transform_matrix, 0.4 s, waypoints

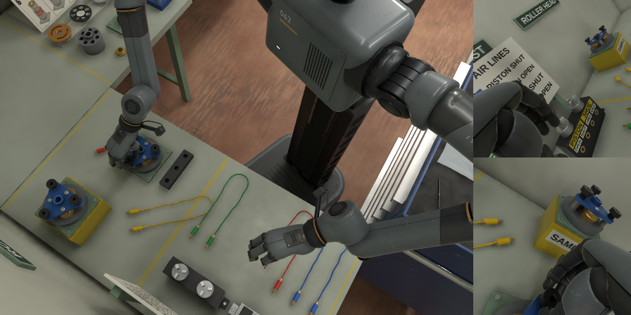R 571 -215 943, 0 2 -100, 100 7 0, 20, tips 14 28 123, 25 63 124, 6 64 124, -14 43 56. L 448 262 1071, 37 -9 -93, -84 39 -37, 36, tips 17 -21 124, 26 -73 125, 6 -73 125, -13 -40 67. Camera 598 357 2023, -24 -32 -92, -78 62 -1
right matrix: -0.073 0.997 0.001 0.571 0.997 0.073 0.017 -0.215 0.017 0.002 -1.000 0.943; gripper: 0.020; thumb: 0.014 0.028 0.123; index: 0.025 0.063 0.124; middle: 0.006 0.064 0.124; ring: -0.014 0.043 0.056
left matrix: -0.398 -0.841 0.367 0.448 -0.915 0.394 -0.089 0.262 -0.070 -0.371 -0.926 1.071; gripper: 0.036; thumb: 0.017 -0.021 0.124; index: 0.026 -0.073 0.125; middle: 0.006 -0.073 0.125; ring: -0.013 -0.040 0.067

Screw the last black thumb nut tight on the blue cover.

right matrix: 0.698 0.716 0.003 0.572 0.716 -0.698 0.008 -0.217 0.008 -0.004 -1.000 0.944; gripper: 0.005; thumb: 0.018 0.048 0.118; index: 0.024 0.057 0.122; middle: 0.006 0.058 0.122
left matrix: -0.399 -0.840 0.367 0.448 -0.914 0.395 -0.090 0.262 -0.070 -0.371 -0.926 1.070; gripper: 0.035; index: 0.026 -0.072 0.124; middle: 0.006 -0.072 0.124; ring: -0.013 -0.041 0.066
